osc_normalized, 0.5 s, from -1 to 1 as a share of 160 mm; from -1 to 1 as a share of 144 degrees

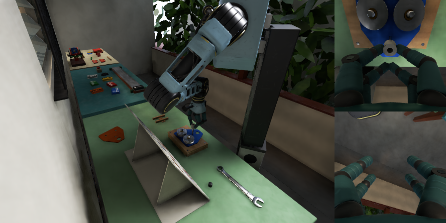R 264 -429 383, 0 0 -100, 99 -17 0, 56, tips 19 -36 130, 19 36 131, -19 36 131, -19 -36 131. L 172 67 99, 0 0 -100, 79 -61 0, 15, tips 19 15 131, 19 -16 131, -19 -8 130, -19 4 130. Base. Camera 1 823 620, 35 -79 -50, -92 -39 -2

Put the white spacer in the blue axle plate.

[0.000, 0.000, 0.000, 0.000, 0.000, 0.000, -0.02, 0.000, 0.000, 0.000, 0.000, 0.000, 0.000, 0.000, 0.000, 0.000, 0.000, 0.000, 0.000, 0.005, 0.001, -0.071, 0.000, 0.000, 0.000, 0.99, 0.000, 0.000, 0.000, 0.000, 0.000, 0.000, 0.000, 0.000, 0.000, 0.000, 0.000, 0.000, 0.000, 0.000, 0.000]
